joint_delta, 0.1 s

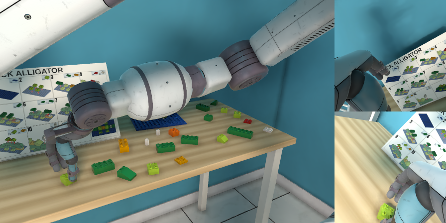R joints 56 -7 -92 79 9 -75 77, 508 376 782, 4 1 -100, 95 30 4, 48, tips 21 24 154, 30 92 155, 6 92 154. L joints 33 53 -3 112 50 -89 20, 637 451 1133, 0 0 -100, -100 0 0, 119, tips 21 14 152, 30 -130 154, 6 -130 154. Torso joints 561. Base. Camera -151 461 1199, 78 -50 -37, -53 -85 1

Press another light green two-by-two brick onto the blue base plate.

R494500497491493512501501t500500500i500500500m500500500 B500500500
